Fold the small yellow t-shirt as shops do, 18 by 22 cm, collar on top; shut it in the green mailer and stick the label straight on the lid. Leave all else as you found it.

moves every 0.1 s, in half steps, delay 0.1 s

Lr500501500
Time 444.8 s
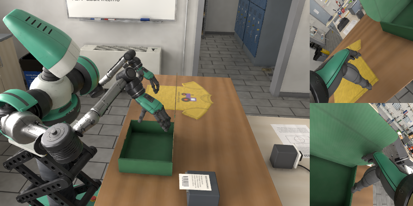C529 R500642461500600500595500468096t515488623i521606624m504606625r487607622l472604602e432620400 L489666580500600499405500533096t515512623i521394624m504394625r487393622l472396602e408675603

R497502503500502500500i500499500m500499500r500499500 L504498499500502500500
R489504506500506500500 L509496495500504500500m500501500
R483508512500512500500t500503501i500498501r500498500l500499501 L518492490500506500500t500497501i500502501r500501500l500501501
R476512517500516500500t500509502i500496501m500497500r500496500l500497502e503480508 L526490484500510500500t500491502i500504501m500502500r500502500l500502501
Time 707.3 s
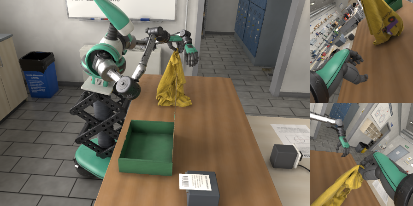C529 R533614609530592525571460559000t519552619i520564626m504554623r487553621l473554609e469636528 L560658665505599484475517595046t515484625i521423625m504423625r487422622l472421610e492644743

R505486502
hold
hold
hold
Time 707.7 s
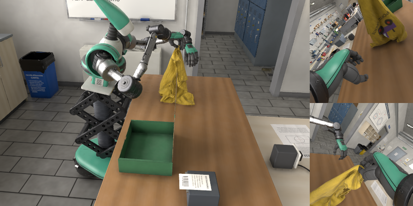C529 R535611609533591527570458558000t519552619i520564626m504554623r487553621l473554609e471636529 L560658665505599484475517595046t515484625i521423625m504423625r487422622l472421610e492644743

hold
hold
hold
hold
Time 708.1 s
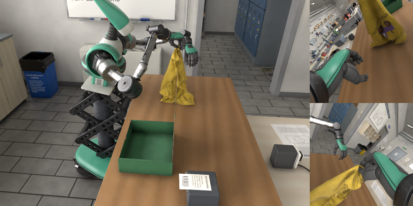C529 R535611609533591527570458558000t519552619i520564626m504554623r487553621l473554609e471636528 L560658665505599484475517595046t515484625i521423625m504423625r487422622l472421610e492644743

hold
hold
hold
hold
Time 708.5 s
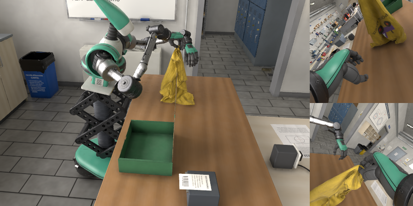C529 R535611609533591527570458558000t519552619i520564626m504554623r487553621l473554609e471636528 L560658665505599484475517595046t515484625i521423625m504423625r487422622l472421610e492644743

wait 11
R498504507499498503500 L504498501
R495510517499496503500 L510496499
R495516527498492501500 L516496499
R493522534498490501500 L520496497
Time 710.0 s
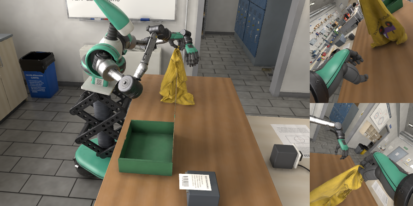C529 R534612611531591527569459559000t519552619i520564626m504554623r487553621l473554609e471636529 L561658665505599484475517595046t515484625i521423625m504423625r487422622l472421610e492644742

R492528543497488503500 L525494498
R490532550496486506500 L527492499
R489534553495486504500 L529494498
R487536553497486503500 L527494497
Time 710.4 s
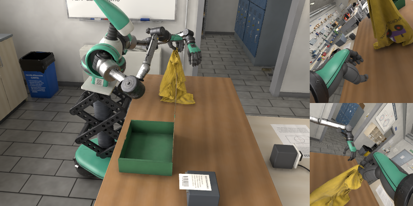C529 R532618619527592527565462566000t519552619i520564626m504554623r487553621l473554609e475638532 L566657664504599484475517595046t515484625i521423625m504423625r487422622l472421610e495643739

R487538553497486503500 L524494496
R486536551497486503500 L523496498
R488536551495486504500 L523496498
R487538549495484504500 L519496500
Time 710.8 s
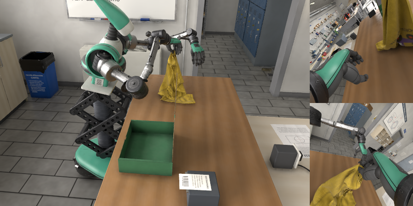C529 R530625630522594527559465573000t519552619i520564626m504554623r487553621l473554609e479641537 L571656664504599484475517595046t515484625i521423625m504423625r487422622l472421610e499642734

R487538549497486503500 L516498497
R485540548497486503500 L512498498500500500500
R485540548497488503500 L510498499
R487540547497488503500 L508500499503500501500
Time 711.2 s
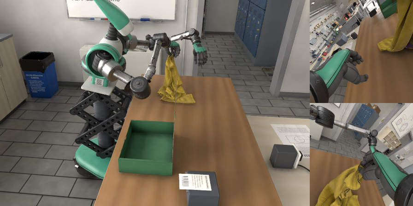C529 R527634640517595526552469580000t519552619i520564626m504554623r487553621l473554609e483644543 L575656663504599484475517595046t515484625i521423625m504423625r487422622l472421610e501641731

R486540545496490501500 L508502499
R484542546498490501500 L508500499503500501500
R484544546498490501500 L508500499504500501500
R484544544496490501500 L506502498
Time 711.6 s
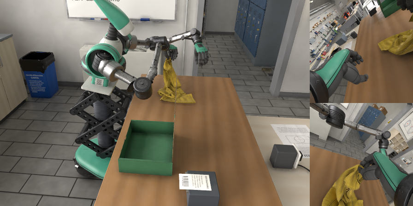C529 R524642650514596524546472584000t519552619i520564626m504553623r487553621l473554609e486647548 L577656663503599485475515596046t515484625i521423625m504423625r487422622l472421610e502640729

R484544544496490501500 L506502498
R484544544497490503500 L506504500503500501500
R484546544497488503500 L506504500504500501500
R484546544498488501500 L504504499
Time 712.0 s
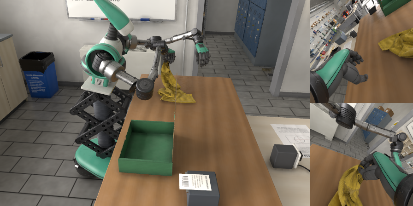C529 R521652659511597523540475588000t519552619i520564626m504553623r487553621l473554609e488651554 L578657663503599487475513596046t515484625i521423625m504423625r487422622l472421610e503639728

R483546542498490501500 L504502499503500501500
R483544542496490501500e507512525 L504502499503500501500
R483544542496490501500e507510527 L504502499504500501500
R485546541498490501500 L504504499
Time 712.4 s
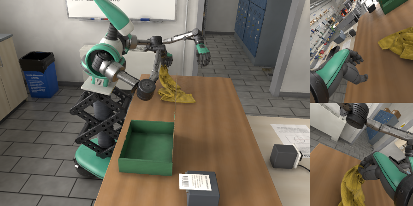C529 R517662668508597521533478592000t519552619i520564626m504553623r487553621l473554609e489655560 L579658663502599490475510596046t515484625i521423625m504423625r487422622l472421610e504639726

R480548541499490503500 L504504499
R482546540498490501500 L504504499503500501500
R482546538498492501500 L502504499
R482548538498492501500 L502504499504500501500
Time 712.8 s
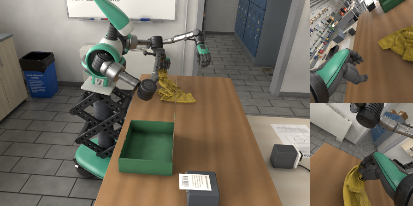C529 R514672677505598520527480594000t519552619i520564626m504553623r487553621l473554609e490658566 L580659663502600492475509596046t515484625i521423625m504423625r487422622l472421610e504638725

R482548538498492501500 L503506501
R482548538498492501500 L504504499
R484542533498492501500 L502504499502500499500
R485536529498492501500 L502504499
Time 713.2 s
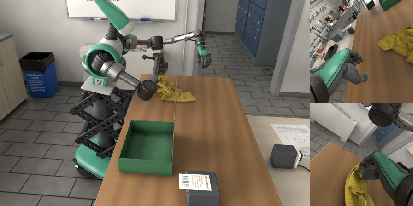C529 R510682684504598518522482596000t520552619i520564626m504553623r487553621l473554609e490662572 L581660663501600494475506596046t515484625i521423625m504423625r487422622l472421610e505638724

R489528518
R490520514500498500500 L500502500
R496510508
hold
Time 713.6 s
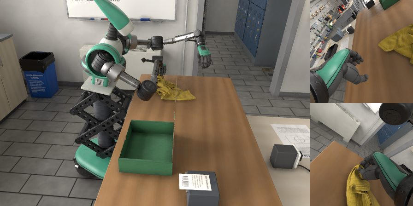C529 R508688689503599517518483597000t520552619i520564626m504553623r487553621l473554609e489664576 L581661663502600495475506597046t515484625i521423625m504423625r487422622l472421610e505638723

hold
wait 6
R498500501
R498502501t500520488i500474490m501495498r500501500l500501500
R500504500t497502499i501485495m500501500r500505500l500505500
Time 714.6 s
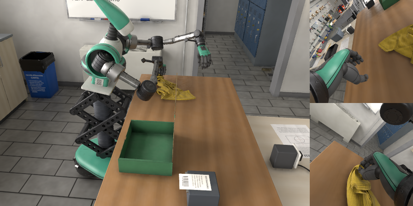C529 R508689689503598517518483597000t520552619i519564626m504553623r487553621l473554609e489664576 L581661663502600495475506597046t515484625i521423625m504423625r487422622l472421610e505638724

R500504500t496486504i502493498m500505502r500506500l500506500
Rt495478505i503499499m500510502r500509500l500506500
Rt494476505i501499499m500511502r500507500l500507500
hold
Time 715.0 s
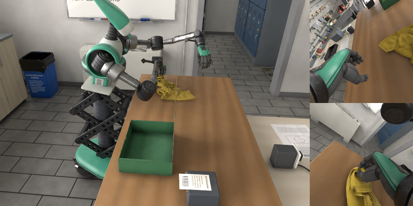C529 R508690689503598517518483597008t516537623i521561625m504560625r487560621l473560609e489665576 L581661663502600495475506597046t515484625i521423625m504423625r487422622l472421610e505638724

Rt499496501m500502500
Rt500502500m500499500
Rt500501500i500503500m500501500r500503500l500503500
Rl500503500
hold
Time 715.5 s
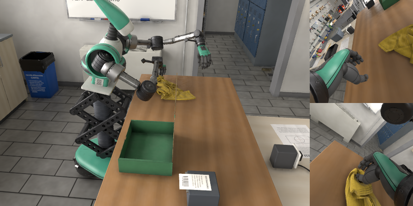C529 R508690690503598517518483597019t515530625i521563625m504564625r487564621l473565609e489665576 L581661663502600495475506597046t515484625i521423625m504423625r487422622l472421610e505638724

Rt500499500
Rt500498500i500502500m500501500r500501500l500502500
Rt500497500i500503500m500503500r500503500l500503500
hold
hold
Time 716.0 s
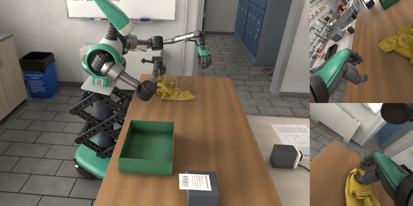C529 R508690690503598517518483597025t515527625i521567625m504567625r487568621l473570609e489665576 L581661663502600495475506597046t515484625i521423625m504423625r487422622l472421610e505638723

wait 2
R500498500t500498500i500501500m500501500r500501500l500502500
R500484500t500496500i500503500m500503500r500503500l500503500
R500464500t500498500i500501500m500501500r500501500l500501500
R500444500t500495500i500505500m500505500r500505500l500504500
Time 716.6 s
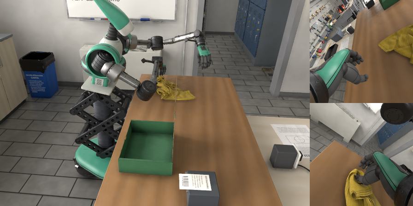C529 R508689689503598517518483597029t515525625i521569625m504569625r487570621l472572609e489664576 L581661663502600495475506597046t515484625i521423625m504423625r487422622l472421610e505638723

R500432500t500498500i500501500m500501500r500501500l500502500
R499440496t500495500i500505500m500505500r500505500l500505500
R500452489r500503500 L496500501498500501500
R502464470e506480475 L492502503
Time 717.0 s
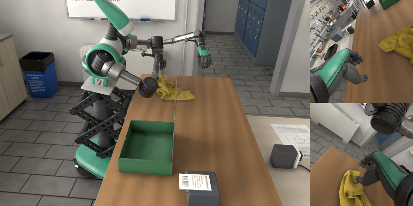C529 R508677689503598517518483597036t514521625i521572626m504573626r487573622l472575609e492659577 L581661663502600495475506597046t515484625i521423625m504423625r487422622l472421610e505638723

R503468448 L487502506496500499500e489504523
R505472424 L482502508495500498500
R506474409 L476504510495500498500t500499500m500501500r500501500
R507480398 L472506510495500498500
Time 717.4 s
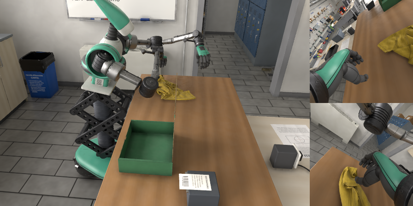C529 R508670679503598518518482597042t514519625i521575626m504576626r487576622l472578609e492656569 L579661664502600492475508596046t515484625i521423625m504423625r487422622l472421610e503639727

R506484394 L470506511494500500500
R508490400498498501500 L467506509494500500500
R508494408 L465508508496500499500i500501500l500501500
R509498416500502500500 L461510505496502499500
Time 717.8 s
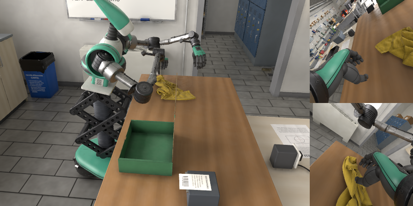C529 R510666659503598518518482597042t514519625i521575626m504576626r487576622l472578609e484656552 L573663666503599488475513596045t515483625i521423625m504424625r487423622l472421610e498643734

R510502425500504500500 L459512504496502499500t500499500
R510508431500506500500 L454516501496502499500
R510510433501506502500 L448518501496504499500
R509514435503506501500 L443520501496504499500
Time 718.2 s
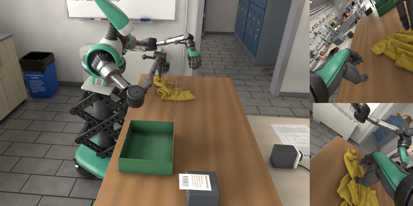C529 R512666642504598518520481596042t514519625i521575626m504576626r487576622l472578609e475655539 L564665667504599485476516596044t515482625i521424625m504424625r487423622l472421610e492646741

R512516437502506499500 L439524500496502499500i500501500m500501500r500501500
R512522438502506499500 L434526498496502499500
R513524445502506499500 L435526497496502499500e452500540
R509516465 L457516498496502499500
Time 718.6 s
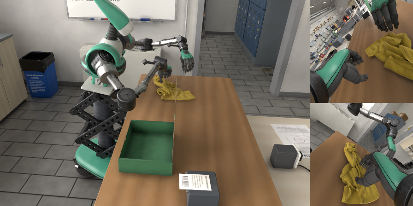C529 R515670629505598520524479595042t514519625i521575626m504576626r487576622l472578609e464654530 L552670666505598481478519596043t515482625i521425625m504424625r487424622l472421610e484649749

R504506486 L483506500498502501500
hold
hold
hold
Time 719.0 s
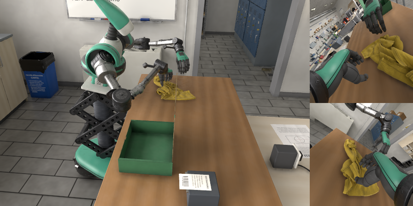C529 R516672624505598520526479594042t514519625i521575626m504576626r487576622l472578609e460654527 L546672666505598480479521595042t515482625i521425625m504425625r487424622l472421610e480648753

hold
R496500501498500501500 L506498492
R496500501 L514500485502500499500
R495500504498502501500 L521500476503502501500
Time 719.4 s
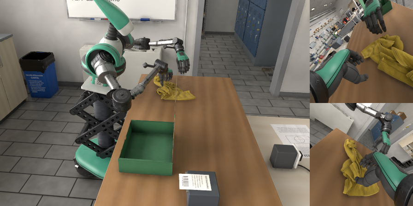C529 R516672625505598520526479594042t514519625i521575626m504576626r487576622l472578609e460654528 L546672666505598480479521595042t515482625i521425625m504425625r487424622l472421610e480649752

R493502505496504501500m500499500 L526500470504502501500
R489502506494506502500 L531498462504502501500
R487504505494506502500 L534500457506502500500
R489504506494506502500 L532500453506504500500
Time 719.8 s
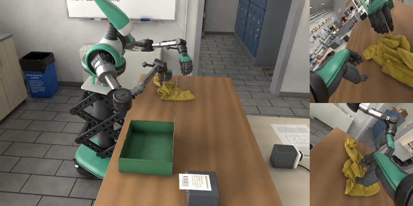C529 R514672625505598517528482594042t514518625i521575626m504575626r487576622l472578609e461653528 L552672660504598482480518596042t515482625i521425625m504425625r487424622l472421610e487650745

R489504506494504502500t501501500i500499500r500499500l500499500 L528500452506504500500i500499500m500499500r500499500
R489506506494504502500 L524500454506504500500
R489508506494506502500 L520502455504502501500
R489508506494506502500 L516502454504502501500
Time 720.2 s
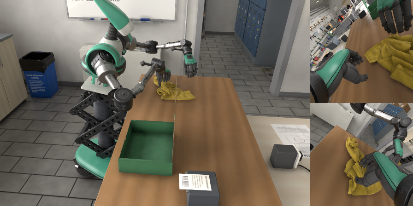C529 R512674626504599513532487594041t515519625i521575626m504575626r487575622l472577609e462653528 L558673650502599487483513598043t515482625i521424625m504424625r487423622l472421610e496650735

R492506507494504502500 L510502454507504502500t500501500
R492508507494504502500 L503502454
R492508507494506502500 L499504454504502501500
R490508508496506501500 L494508453506502500500
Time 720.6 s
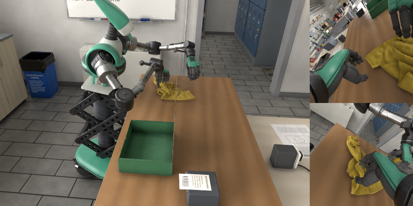C529 R510676628503600509535491593041t515519625i521575625m504575626r487575622l472577609e463654529 L560673641501600491485509598044t515483625i521424625m504424625r487423622l472421610e501649726

R491508510496506501500 L489512449e515494469
R493512509496506501500e508498506 L483520446504502501500
R493512509494506502500 L483522446504502501500
R493512509494506502500 L482526449504502501500
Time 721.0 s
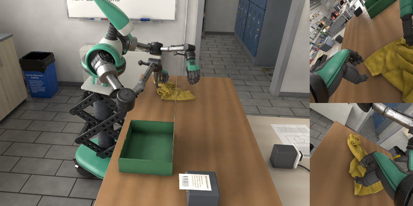C529 R508678629502600505540494592041t515519625i521575625m504575626r487575622l472577609e465654531 L558676631500600495486505599044t515483625i521424625m504424625r487423622l472421610e504648719

R493514509496506501500 L484530453504502501500
R496518506496506501500 L486532460504502501500
R495520504494506502500 L489534470504502499500
R497524503 L493538481504502499500
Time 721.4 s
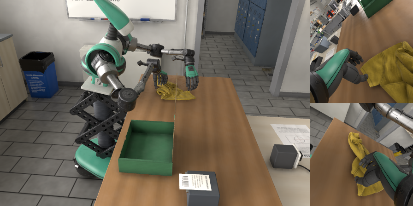C529 R507681631500600502544498590041t515519625i521575625m504575626r487575622l472577609e466655532 L554682621500600498488502599044t515483625i521424625m504424625r487423622l472421610e505650712

R499528503498502501500 L496540489
R500532500 L500540494
R500530500 L499538496
R500526500 L499530498
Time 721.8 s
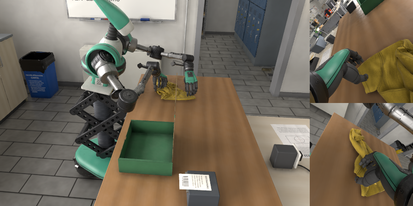C529 R507687631500600500545500589040t515519625i521575625m504575626r487575622l472577609e465657533 L553690618500600500489500599044t515483625i521424625m504424625r487423622l472421610e505653709

R498518501 L499522498
R498510501 L499512498
hold
R500500500
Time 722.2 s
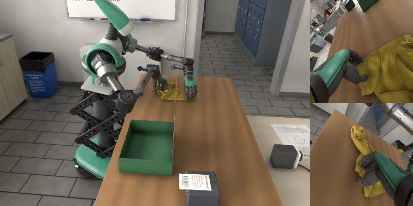C529 R507691631500600500545500589040t515519625i521575625m504575626r487575622l472577609e464659533 L553695618500600500489500599044t515483625i521424625m504424625r487423622l472421610e504655709

hold
hold
L500502500
L500504500
hold
Lt500499500
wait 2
R500502500t500503500i500498500m500499500r500495500l500495500 L499504503t500495500i500502500m500501500r500505500l500504500
R501504502t500510498i499495499m500497499r500494500l500494500 Lt501486498i500507499m500504499r500506500l500506500
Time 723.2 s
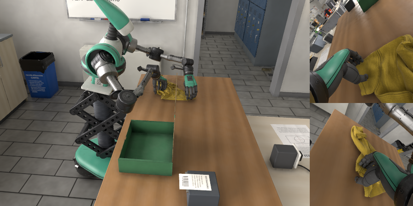C529 R507691631500600500545500589040t515519625i521575625m504575626r487575622l472577609e464659533 L553695617500600500489500599044t515483625i521424625m504424625r487423622l472422610e504655709

Rt500504500i500496500m500495500r500496500l500496500 L499504504t502471492i500515497m500508498r500506500
R501502502t501511498i500494499m500496499r500496500l500496500 Lt504460484i500522494m500513497r500505500l500505500
R501504502t500499500i500499500m500499500r500498500l500498500 Lt504466485i499520494m500512497r500505500l500505500
R501504502t500502500i500496500m500495500r500496500l500497500 L499500503t502483492m500509498r500506500l500506500
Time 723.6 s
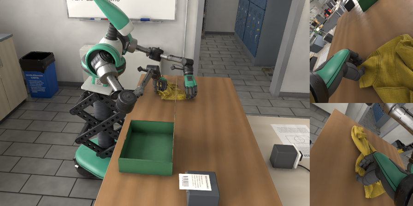C529 R507692631500600500546500589026t516528624i521569625m504570625r487569622l472571609e464659533 L553696618500600500489500599000t517452616i521440622m504434623r487431622l472428610e504655709

Rm500496501l500498500 Lt501493498i499511497m500506499r500507500l500507500
R500502500 L499500503t501498500i500509498m500504500r500506500l501506500
Rt500507498i500497499m500499499r500496500l500496500 L501500502t500504504i501506500m500502501
Rt500500501i500499500m500497499r500498500l500497500 Lt500505503m500502500r500503500l500503500
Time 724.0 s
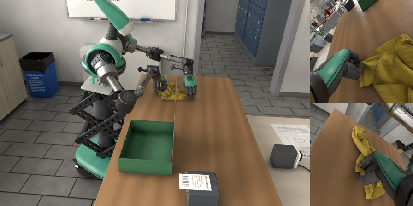C529 R507692632500600500545500589023t515528624i521566625m504567626r487566622l472568609e464659533 L553696618500600500489500599000t517451617i520439624m504438623r487438622l472436610e503655710

R501500502t500503500i500499500r500496500l500496500 Lt499507504i500504500m500502501r500503500l500503500
Rt501515496i500492498m500495499l500497500 L499502503t500506503i500502500r500504500l500504500
Rt503531487i499483494m500491497r500496500l500496500 Lt500506503i500499500m500500501
Rt503529487i499484494m500491497r500497500 Lt500505502
